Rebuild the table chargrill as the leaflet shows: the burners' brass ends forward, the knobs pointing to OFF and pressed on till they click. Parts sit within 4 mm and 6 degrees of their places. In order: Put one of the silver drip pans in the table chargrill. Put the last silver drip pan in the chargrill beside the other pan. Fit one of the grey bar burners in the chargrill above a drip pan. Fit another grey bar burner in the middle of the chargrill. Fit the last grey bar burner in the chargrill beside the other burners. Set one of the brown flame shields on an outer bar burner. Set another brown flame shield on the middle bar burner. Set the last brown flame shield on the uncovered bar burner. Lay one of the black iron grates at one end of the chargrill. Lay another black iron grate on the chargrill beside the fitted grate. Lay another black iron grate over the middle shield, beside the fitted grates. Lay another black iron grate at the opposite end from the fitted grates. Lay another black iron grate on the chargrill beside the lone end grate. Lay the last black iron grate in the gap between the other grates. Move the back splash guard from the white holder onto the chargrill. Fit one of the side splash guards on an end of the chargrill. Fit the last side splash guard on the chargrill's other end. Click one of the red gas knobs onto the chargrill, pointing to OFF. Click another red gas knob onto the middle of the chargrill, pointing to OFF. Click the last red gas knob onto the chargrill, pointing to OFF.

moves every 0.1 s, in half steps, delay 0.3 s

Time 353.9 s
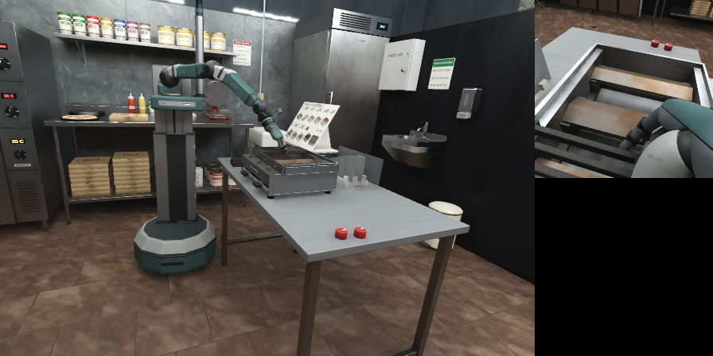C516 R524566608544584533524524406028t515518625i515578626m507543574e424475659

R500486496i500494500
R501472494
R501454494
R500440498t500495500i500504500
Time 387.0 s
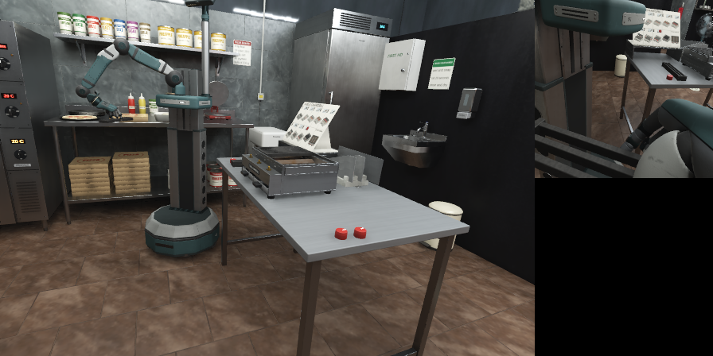C516 R257554725510583554598500482027t512519624i514576625m507545562e275445724

B511500503
B523500507
Rt506529492 B536500511
B547501514
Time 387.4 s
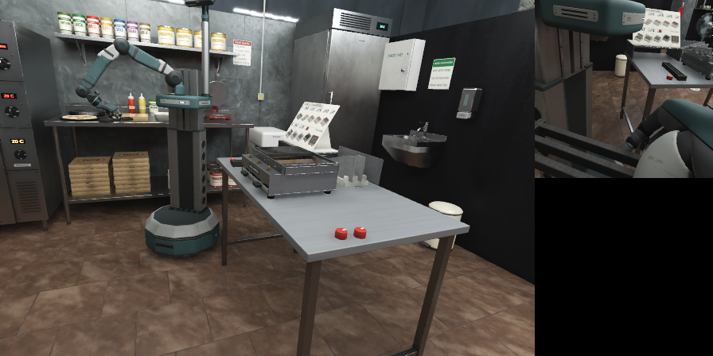C516 R257554724510583554598500483027t512519624i514576625m507545562e275445723

B555501516
B560501517
B564501518
B565501519
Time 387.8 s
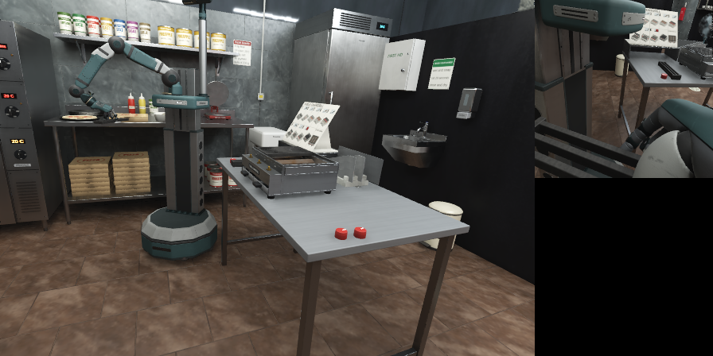C516 R256554708508583555599500486027t514518624i514576625m507545562e274445707

B563501518
B558501517
B552501515
B543501512
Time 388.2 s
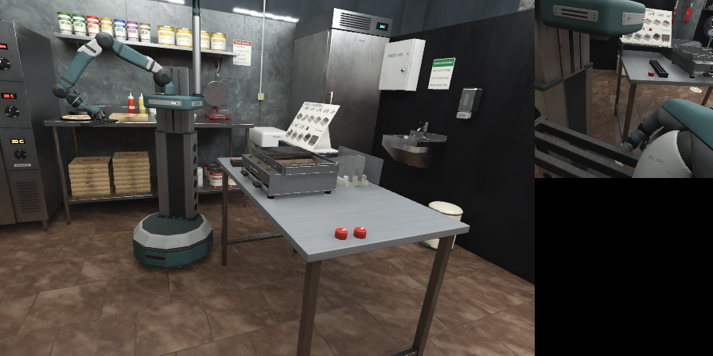C516 R254554676505583555600500491027t514518624i514576625m507545562e273445677

B532500509
B519500505
B508500503
B503500504
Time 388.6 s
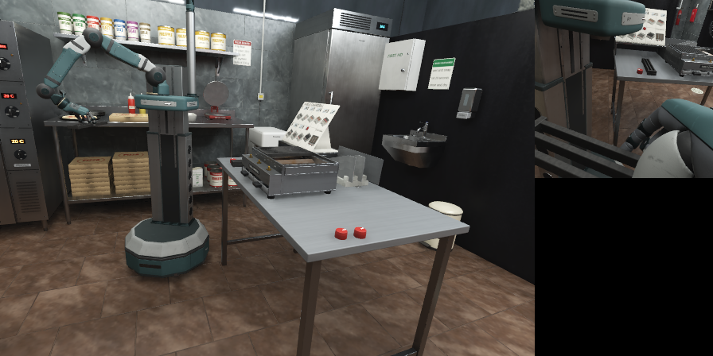C516 R255554649502583556600500496027t514518624i514576625m507545562e273445651

B505500508
B509500515
B513500520
B517501526
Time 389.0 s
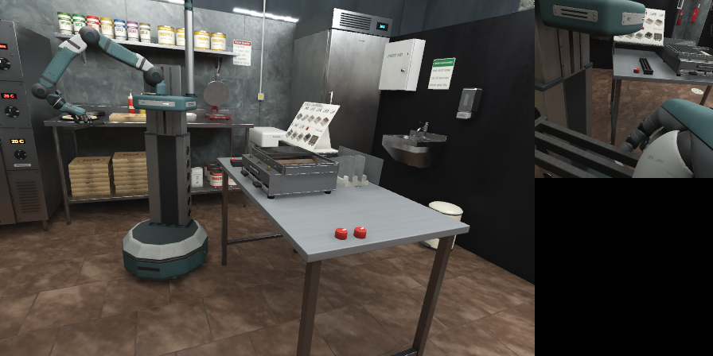C516 R255554644502583555600500497027t514518624i514576625m507545562e273445645

B520501531
B524501536
B527501540
R502496498t503530492 B531501545
